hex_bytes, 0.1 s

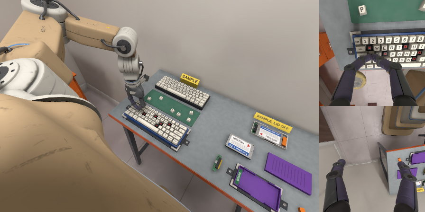R 515 349 -186, 0 100 0, -67 0 74, 126, tips 0 -74 146, 0 74 147. L -102 515 423, 0 100 0, 82 0 -58, 0, tips 0 8 146, 0 -7 147. Base. Head 48 50. Camera 569, 0 77 64, 100 0 0

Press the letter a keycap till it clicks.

80080080080080080000080080080080080080080080382A800800800FFF8007977C280089B7A8800800800800800
